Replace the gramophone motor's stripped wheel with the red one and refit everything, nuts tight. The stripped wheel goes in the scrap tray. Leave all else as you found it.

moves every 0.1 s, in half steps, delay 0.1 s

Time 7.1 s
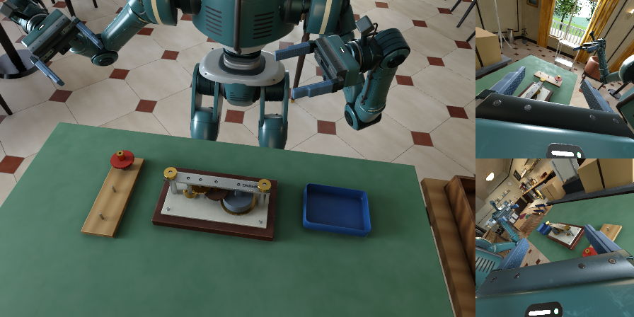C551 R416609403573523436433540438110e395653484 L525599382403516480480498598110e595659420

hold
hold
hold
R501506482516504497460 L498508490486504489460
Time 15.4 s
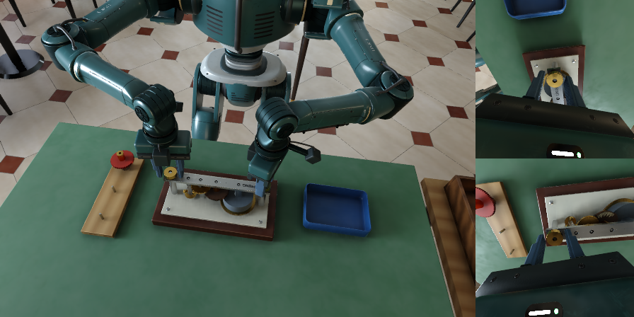C551 R464657363500600500599500486039e408606412 L521658354500600500443500418039e586616388

R500500500500624500500 L500500500500624500500
R500500500500624500500e500500500 L500500500500624500500
R500500500500624500500 L500500500500624500500
R500500500500624500500 L500500500498624500500
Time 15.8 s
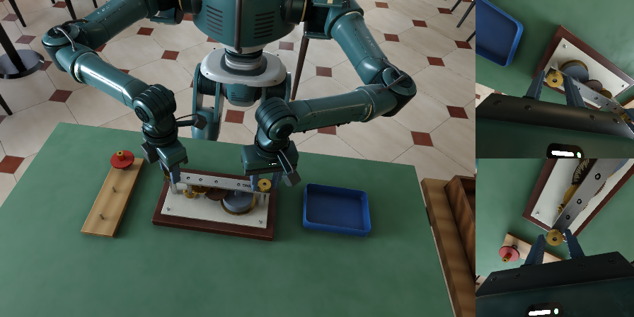C551 R464657363500600500551500414039e408606412 L521658354500600500400500494039e587614388

R500500500500622500500 L500500500498622500500
R500500500500622500500 L500500500500622500500
R500500500500624500500 L500500500500624500500
R500500500500622500500 L500500500500622500500
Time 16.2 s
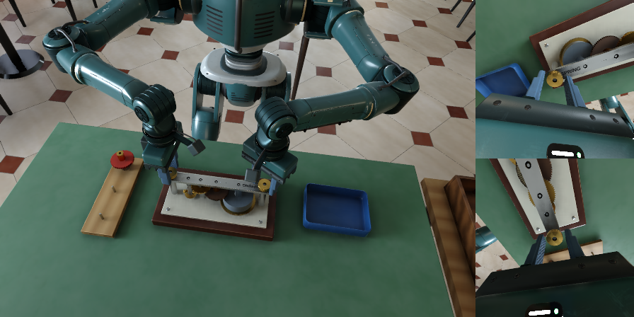C551 R464657363501600500464500407039e408607412 L521658354500600500433500574039e587611388

R500500500498622500500e502498498 L500500500500622500500
R500500500498624500500 L498500500500624500500
R500500500500624500500 L500500500500624500500
R500500502500622500500 L500500500500622500500
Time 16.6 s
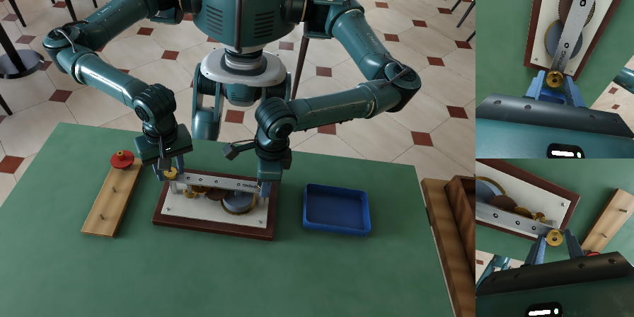C551 R464657362500600500405500469039e408607412 L521658354500600500515500599039e587610387

R502500500500622500500 L500500500500622500500
R500500500500624500500 L500500502500624500500
R500500500500622500500 L500500500500622500500
R500500500500622500500 L500500500500622500500
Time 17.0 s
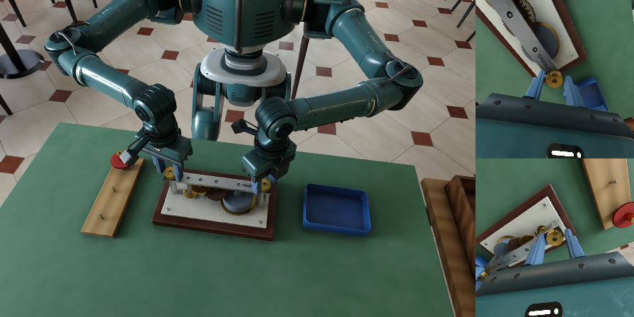C551 R464657363500600500416500555039e408609412 L521658354500600500587500550039e588609387

R500500500500622500500 L500500500500624500500
R500500500500622500500 L500500500500622500500
R500500500500624500500e500500500 L500500500500622500500
R500500500500598500500 L500500500500596500500
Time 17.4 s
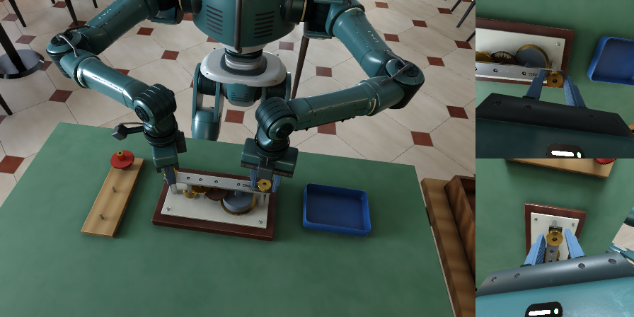C551 R464657363500600500490500599039e408611412 L521658354500600500593500464039e588607387

R500500500500550500500 L500500500500550500500
L500500500500514500500
hold
hold
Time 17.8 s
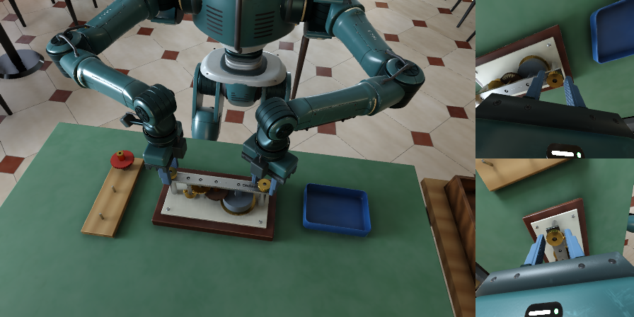C551 R464657363500600500523500597039e408610412 L521658354500600500576500436039e588607387

R500500500500500500461 L500500500500500500461
hold
hold
hold
hold
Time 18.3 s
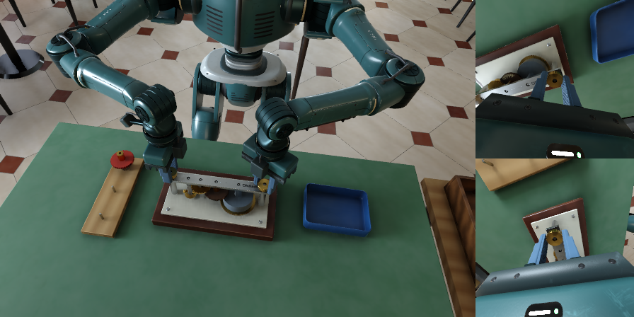C551 R464657363500600500523500597029e409610412 L521658354500600500576500435028e588607387

hold
R500500500500472500500 L500500500500472500500
R500500500500426500500 L500498500500426500500
R500500500500392500500 L500498500500390500500
R500500500500378500500 L500498500500378500500
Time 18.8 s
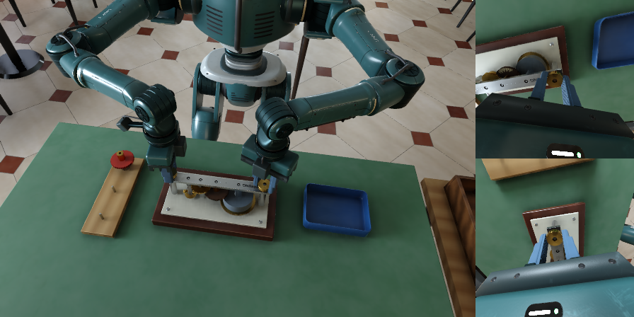C551 R464657363500600500499500600029e408610412 L521658354500600500590500456028e588607387

R500500500500376500500 L500498500500376500500
R500500500500378500500 L500498500502378500500
R500500500500378500500 L500498500502378500500
R500500500500376500500 L500498500500376500500
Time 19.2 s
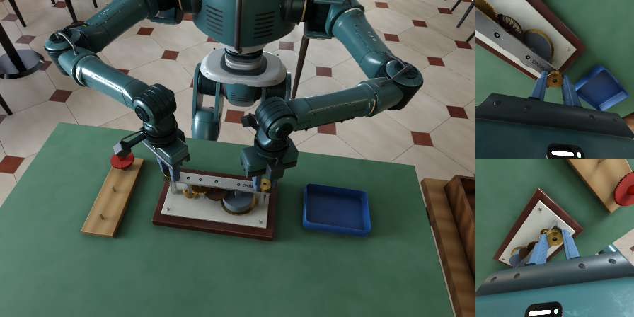C551 R464657363500600500422501563029e408609412 L521658354500600500591500541028e588609387

R500500500500376500500 L500498500500376500500
R500500500500376502500 L500498500500376500500
R500500500500376502500 L500498500500376500500
R500500500500376500500 L500498500502376500500
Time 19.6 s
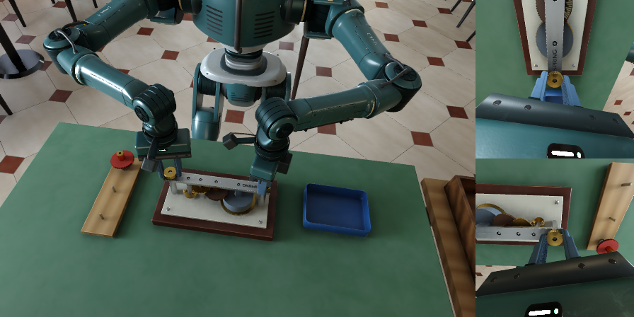C551 R464657363501600500402501479029e408608412 L521658354500600500525500597028e587610387

R500500500500376500500 L500498500502376500500
R500500500500378500500 L500498500500378500500
R500500500500378500500 L500498500500378500500
R500500500500376502500 L500498500500376500500
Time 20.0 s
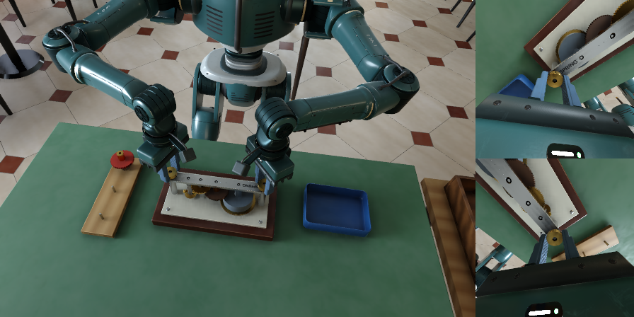C551 R464657363501600500456500410029e408607412 L521658354500600500440500580028e587611388

R500500500500378502500 L500498500500378500500
R500500500500378500500 L500498500502378500500
R500500500500378500500 L500498500502378500500
R500500500500376500500 L500498500500376500500
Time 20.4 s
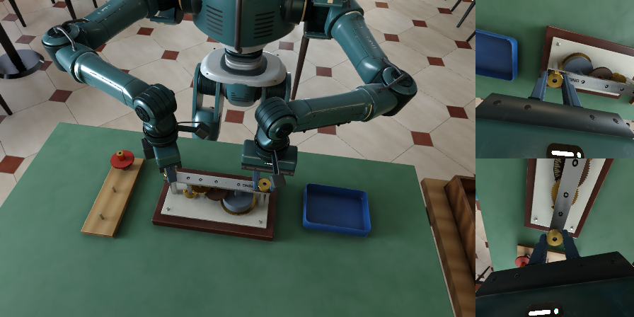C551 R464657363500600500542500409029e408606412 L521658354500600500400500504028e587613388

R500500500500378500500 L500498500500378500500
R500500500500376500500 L500498500500376500500
R500500500500376500500 L500498500500376500500
R500500500500376500500 L500498500500376500500
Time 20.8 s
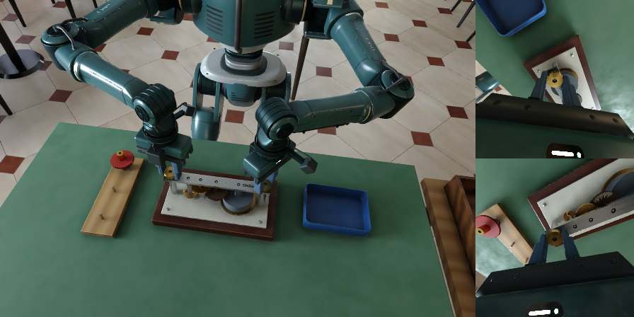C551 R464657362500600500597500475029e408605412 L521658354500600500434500425028e586615388

R500500500500404500500 L500498500500404500500
R500500500500450500500 L500498500500450500500
hold
L500498500500498500500
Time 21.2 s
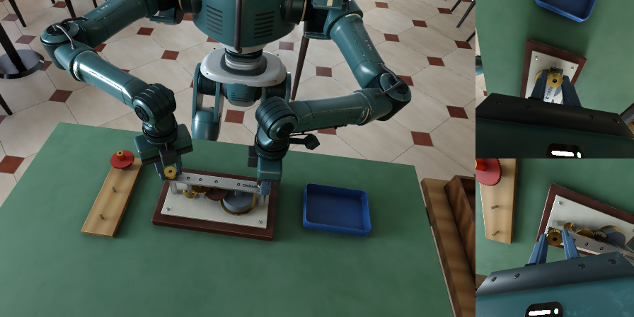C551 R464657362501600500592500540029e408605412 L521658354500600500494500400028e586617388

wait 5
L500496500
hold
hold
R500500500500548500510 L500496500500550500511
R500500500500598500500 L500496500500600500500
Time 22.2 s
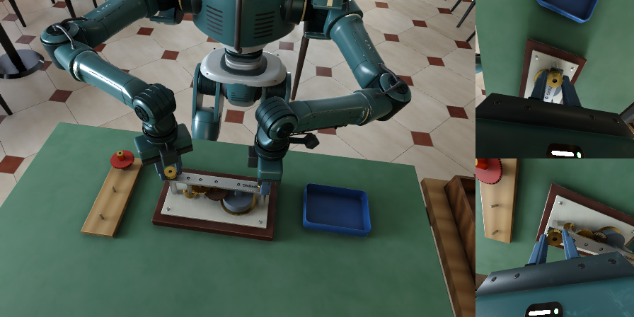C551 R464657362501600500592500540029e408605412 L521658354500600500495500400028e586617388

R500500500500620500500 L502498502500620500500
R500500500500622500500 L502502500500622500500
R500500500500624500500 L500502500500624500500
R500500500500624500500e500500500 L500500500500622500500
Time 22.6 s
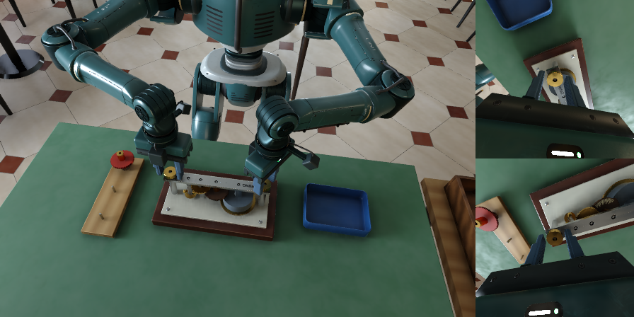C551 R464657362500600500593500464039e408606412 L521658354500600500426500433039e586615388

R500500500500624500500 L500500500500622500500
R500500500500624500500 L500502500500624500500
R500500500500622500500 L500500500498624500500
R500500500500620500500 L500500500498622500500
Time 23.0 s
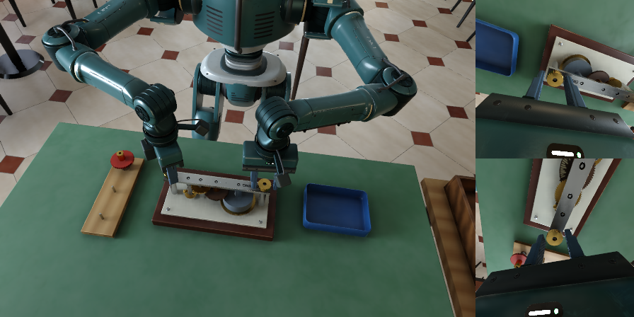C551 R464657362500600500529500404039e408606412 L521658354500600500401500517039e587613388

R500500500500622500500 L500500500500622500500
R500500500498622500500 L500500500500622500500
R500500500498624500500e496496502 L500500500500624500500
R500500502500624500500 L500500502500624500500
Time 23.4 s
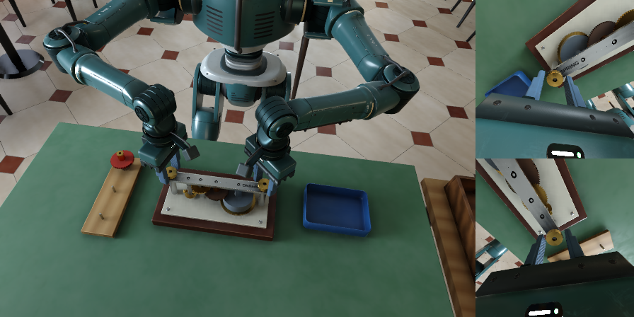C551 R464657362500600500445500416039e408607412 L521658354500600500450500587039e587611387

R500500500500622500500 L500498500500622500500
R500500500500624500500 L500500500500622500500
R500500500500622500500 L500500500500622500500
R500500500500624500500 L500500500500624500500
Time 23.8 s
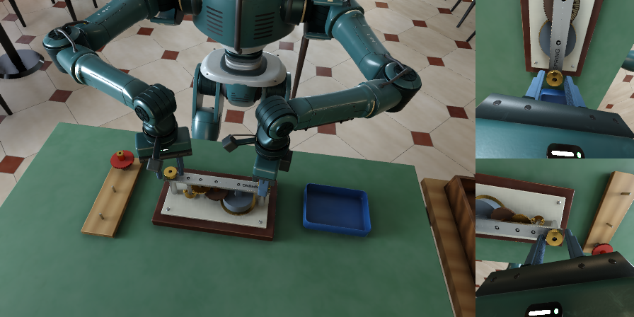C551 R464657363500600500400500490039e408607412 L521658354500600500536500593039e587610387

R502500500498622500500 L500500500500622500500
R502500500498622500500 L500500500500622500500
R500500500500624500500 L500500500500624500500
R498500500500624500500 L500500500500624500500
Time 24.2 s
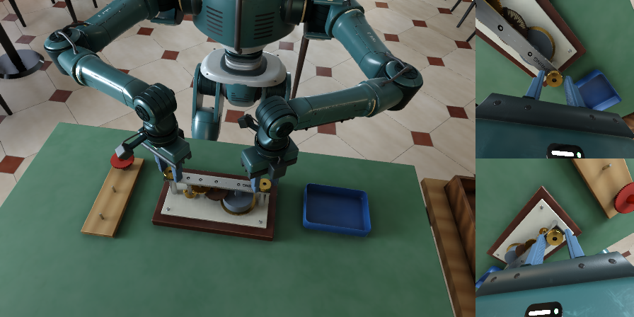C551 R464657363500600499430501571039e408609412 L521658354500600500595500530039e588609387

R500500500500624500500 L500500500500624500500
R502500500500614500500 L500500500500616500500
R500500500500574500500 L500500500500574500500
R500500500500528500500 L500500500500528500500
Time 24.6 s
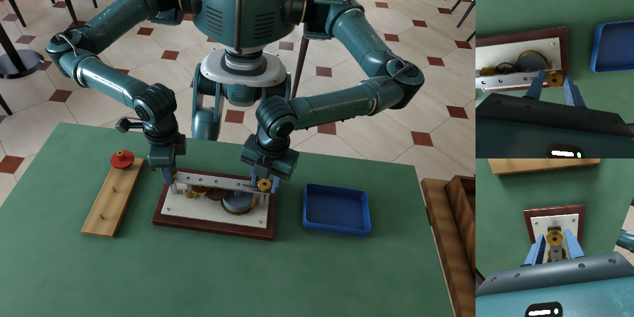C551 R464657363500600500510500599039e409610412 L521658354500600500584500446039e588607387

hold
hold
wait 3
L500502500
hold
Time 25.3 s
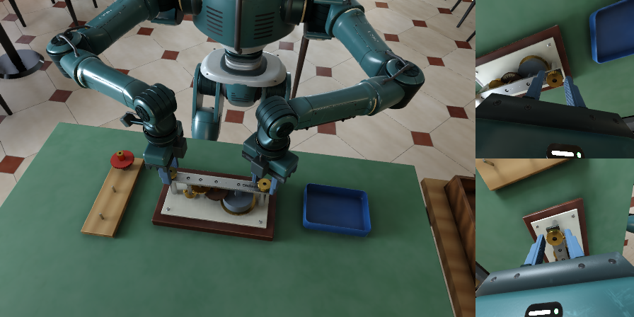C551 R464657363500600500522500597039e409611412 L521658354500600500577500436039e588607387

hold
hold
R500500500500500500461 L500500500500500500461
hold
hold
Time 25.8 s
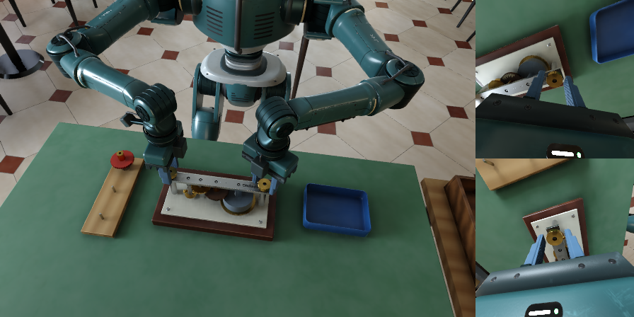C551 R464657363500600500522500597037e409611412 L521658354500600500577500436034e588607387

hold
hold
hold
R500500500500474500500 L500500500500474500500
R500500500500426500500 L500500500500426500500
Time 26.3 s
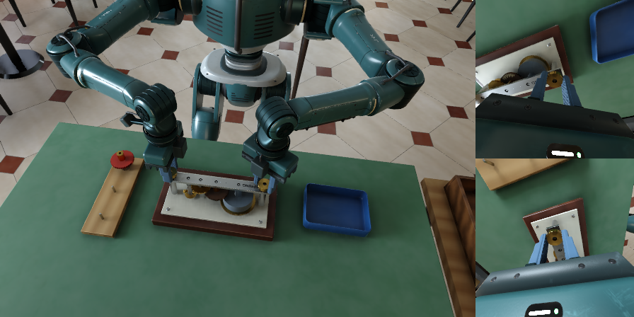C551 R464657363500600500522500597028e409611412 L521658354500600500577500436029e588607387

R500500500500392500500 L500500500500390500500
R500500500500378500500 L500500500500378500500
R500500500500376500500 L500500500500376500500
R500500500500378500500 L500500500502378500500
